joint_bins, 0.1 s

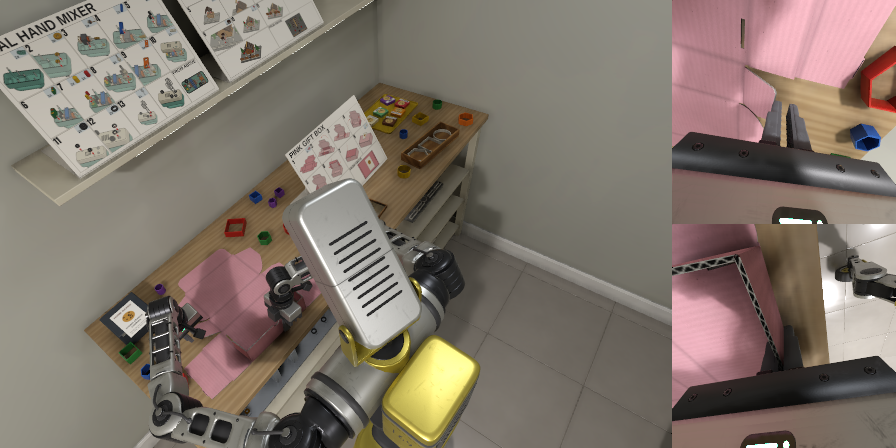R joints 61 21 -81 92 66 -81 -20, 420 -15 16, 1 16 -99, -100 2 0, 3. L joints 70 26 -73 58 72 -78 30, 597 188 55, 13 -10 -99, 0 100 -10, 9. Torso joints 463. Base. Camera -174 271 1133, 49 -46 -74, -76 -65 -10

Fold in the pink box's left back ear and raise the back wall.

128 128 128 128 128 128 128 0 131 123 127 127 125 126 133 33 128 128 128 128
